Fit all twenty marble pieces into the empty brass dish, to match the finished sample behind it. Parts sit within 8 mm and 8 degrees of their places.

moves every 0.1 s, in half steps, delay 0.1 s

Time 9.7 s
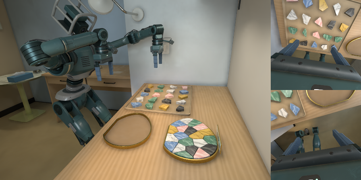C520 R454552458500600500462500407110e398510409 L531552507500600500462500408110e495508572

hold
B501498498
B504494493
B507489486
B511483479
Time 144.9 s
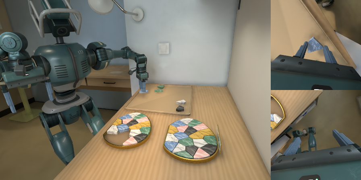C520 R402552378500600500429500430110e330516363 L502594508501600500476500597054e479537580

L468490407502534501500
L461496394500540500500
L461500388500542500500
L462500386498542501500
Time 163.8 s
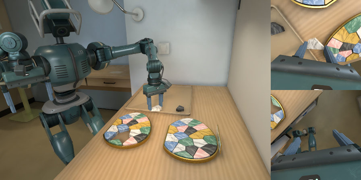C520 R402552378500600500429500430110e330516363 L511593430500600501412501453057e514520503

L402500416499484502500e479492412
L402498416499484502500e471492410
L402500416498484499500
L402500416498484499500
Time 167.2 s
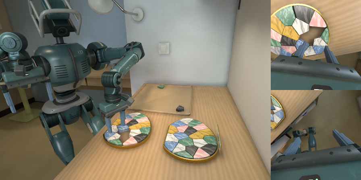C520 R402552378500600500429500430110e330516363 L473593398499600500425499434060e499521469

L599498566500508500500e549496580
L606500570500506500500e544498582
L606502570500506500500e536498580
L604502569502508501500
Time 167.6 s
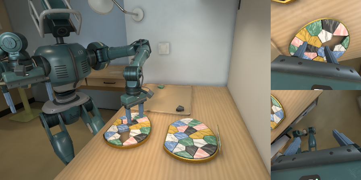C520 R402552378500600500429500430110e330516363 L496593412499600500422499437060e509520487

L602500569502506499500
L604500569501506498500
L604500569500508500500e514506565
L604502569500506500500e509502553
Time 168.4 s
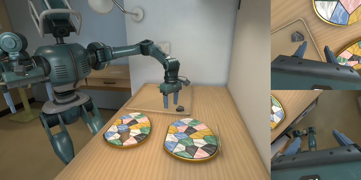C520 R402552378500600500429500430110e330516363 L542594442499600500416499446060e515525511

L552520535501504498500
L531518522
L515514511
hold
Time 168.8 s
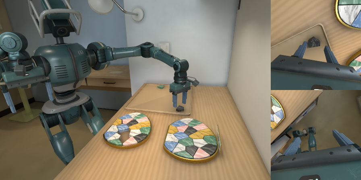C520 R402552378500600500429500430110e330516363 L552598449499600500415500448060e515528512

L502502499500500500500
hold
hold
hold
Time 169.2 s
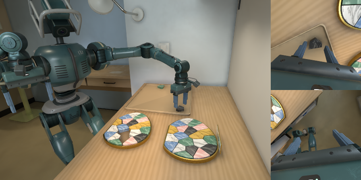C520 R402552378500600500429500430110e330516363 L552599449499600500415500448060e515528512

hold
L498512501e501498496
L498524501
L499522502
L500514500500498500496
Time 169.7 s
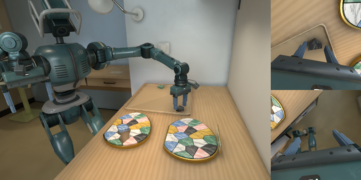C520 R402552378500600500429500430110e330515363 L552603449499600500415500448060e515528512

hold
L500500500501500498496
hold
L499500502500500500496
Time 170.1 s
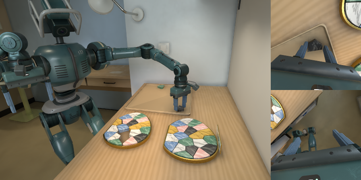C520 R402552378500600500429500430110e330515363 L552603449500600501415501448053e515529512

hold
L500500500500500500496
hold
L500498500
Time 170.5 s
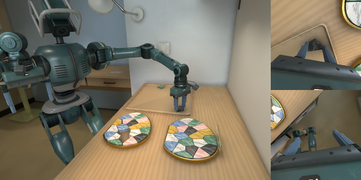C520 R402552378500600500429500430110e330515363 L552603449500600501415500448048e515529512

L500486500
L499472498500502500496
L492462493500510500500
L483458487500522500500
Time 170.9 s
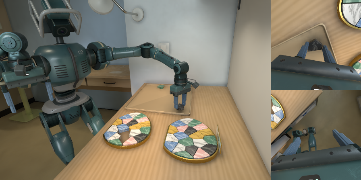C520 R402552378500600500429500430110e330515363 L551598449500600500413500450048e515527512

L470466474499538502500
L459478464499554502500e498484487
L446490456500566500500
L439496452500576500500
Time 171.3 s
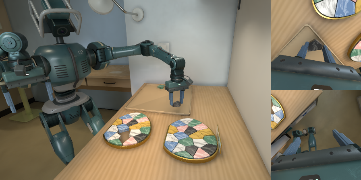C520 R402552378500600500429500430110e330515363 L542593441500600500401500487048e515524510

L436500449500580500500
L437500447499580502500
L437500447499580502500e495498463
L438500450500580500500e493494462
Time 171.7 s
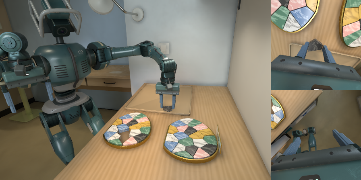C520 R402552378500600500429500430110e330515363 L528593430499600500412499548048e514524503

L438500450500578500500e491498460
L437500447499578502500e489500453
L437500447499580502500
L436498449498580499500
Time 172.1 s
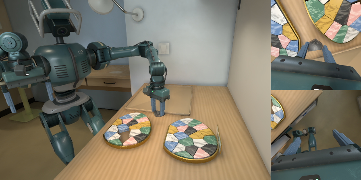C520 R402552378500600500429500430110e330516363 L514593419499600501456499590048e511524492

L438498450498580499500
L438500450500580500500e480504448
L436502449499580502500e476498447
L436500449498580501500
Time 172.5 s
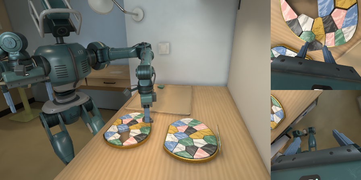C520 R402552378500600500429500430110e330516363 L500593408499600501516499599048e507525481

L438498450498580499500
L438500450500578500500
L442504451500574500500
L447510455498568499500e466508452
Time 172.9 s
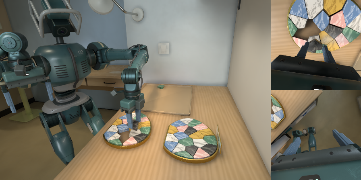C520 R402552378500600500429500430110e330516363 L486593396500600501569500572048e500527469

L458516466498556499500e473508465
L468518476499540502500e478510475
L480516483499524502500
L492512491500512500500
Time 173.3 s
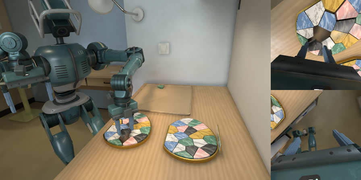C520 R402552378500600500429500430110e330516363 L478597391499600500589500546048e495529463

L497506497
L500504500500502500500
hold
hold
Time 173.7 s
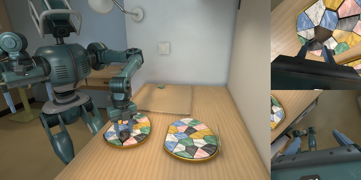C520 R402552378500600500429500430110e330516363 L478598390499600500590500544048e494530462

L499502502498498499500
L501508502499498498500
L502512501499500498500
L500512500
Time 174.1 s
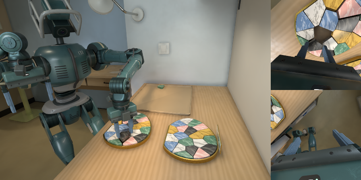C520 R402552378500600500429500430110e330516363 L478599390501600499590500544048e495530463

L499512498
L500512494
hold
L501504498500500500510
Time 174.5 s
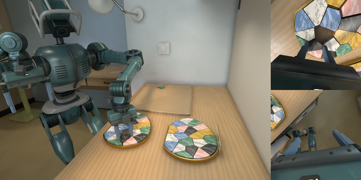C520 R402552378500600500429500430110e330516363 L478602390501600499590500544048e494532462

L498502499500500500506
L498500499
hold
hold
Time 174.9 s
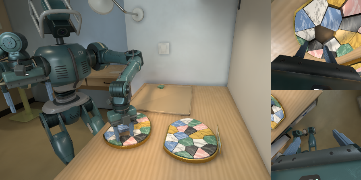C520 R402552378500600500429500430110e330516363 L478602389501600499590500544054e494532462

hold
L500486500
L501470502500500500517
L506462514499496502500
L513462531499492502500
